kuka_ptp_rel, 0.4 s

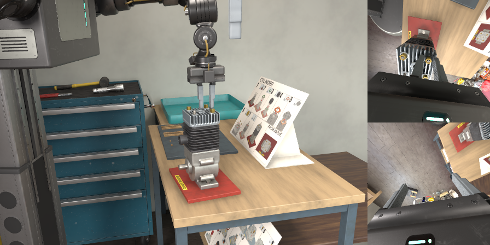R joints 128 25 -129 83 -74 36 141, 585 -294 497, 0 0 -100, 0 100 0, 110. L joints 96 8 -111 94 -70 4 104, 507 74 262, 0 0 -100, 95 32 0, 23. Torso joints 915. Base. Camera 567 -980 518, -12 95 -29, 99 12 -4

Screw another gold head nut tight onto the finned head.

R: PTP_REL {A1 -0.07, A2 0.05, A3 0.03, A4 0.08, A5 0.06, A6 -0.10, A7 0.07}
L: PTP_REL {A1 -1.29, A2 0.26, A3 2.06, A4 -0.51, A5 -2.11, A6 -1.06, A7 34.37}
